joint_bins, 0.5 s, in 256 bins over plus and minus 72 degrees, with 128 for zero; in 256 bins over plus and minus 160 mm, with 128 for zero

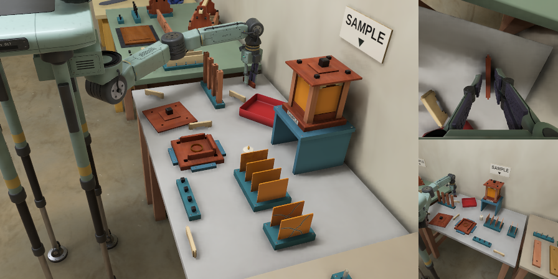R joints -41 95 87 45 -92 -96 71, 879 217 30, 0 0 -100, 97 25 0, 25. Torso joints 582. Base. Camera 204 -1265 859, 25 77 -59, 95 -30 2

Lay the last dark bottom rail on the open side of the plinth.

128 127 128 128 128 128 128 0 128 128 128 128
